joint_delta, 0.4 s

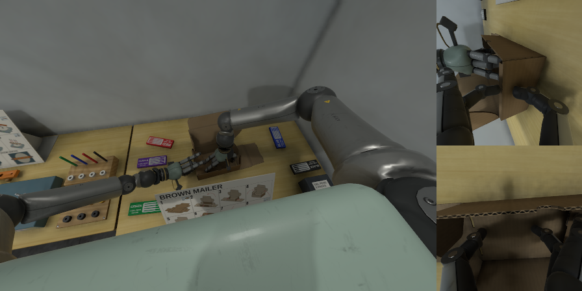R joints 74 26 -109 95 -65 -16 64, 450 -113 808, -1 0 -100, -7 100 0, 79, tips 0 -50 145, 23 103 129, 0 47 147, -23 103 129. L joints 51 50 -108 98 6 14 42, 439 37 841, 22 -88 -42, -3 42 -91, 18, tips 0 14 127, 23 -96 135, 0 -21 131, -23 -95 136. Torso joints 824. Base. Head -12 58. Camera 121 -13 1536, 52 -11 -85, -21 -98 0

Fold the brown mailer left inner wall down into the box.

R490477501482502496505485t500508495i500500500m500491492r500500500 L499500499500497495500485t500500500i500498499m500511498r500496497 B500500500
